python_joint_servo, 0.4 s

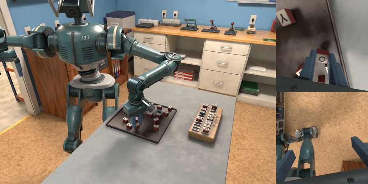R joints 110 85 -84 138 -69 106 -124, 271 -310 1076, 0 0 -100, 0 -100 0, 110. L joints 54 70 -60 109 -102 90 75, 405 355 899, -1 0 -100, 62 -78 -1, 23. Torso joints 402. Base. Camera 1123 431 1488, -86 -8 -50, -9 100 -1
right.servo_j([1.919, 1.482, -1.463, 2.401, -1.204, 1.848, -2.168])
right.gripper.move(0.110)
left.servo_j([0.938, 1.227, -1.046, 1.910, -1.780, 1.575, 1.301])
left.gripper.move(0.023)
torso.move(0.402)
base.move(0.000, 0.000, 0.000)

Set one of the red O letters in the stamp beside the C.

right.servo_j([1.919, 1.481, -1.462, 2.402, -1.204, 1.848, -2.167])
left.servo_j([1.020, 1.266, -0.981, 1.932, -1.694, 1.691, 1.253])
left.gripper.move(0.014)
